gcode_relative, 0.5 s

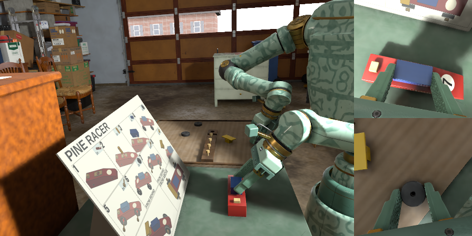R 305 -218 761, 13 -40 -91, -95 -31 0, 37. L 571 61 788, 56 -35 -75, -53 -85 0, 54. Base. Camera 939 604 1175, -34 -89 -30, -93 37 -6

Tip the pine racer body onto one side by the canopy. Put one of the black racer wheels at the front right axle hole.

T1 G91 G1 X20.8 Y12.3 Z37.8 A0.2 B0.0 C8.6 S0.0
T2 G91 G1 X-5.1 Y-6.0 Z25.6 A-4.4 B13.8 C10.9 S44.3
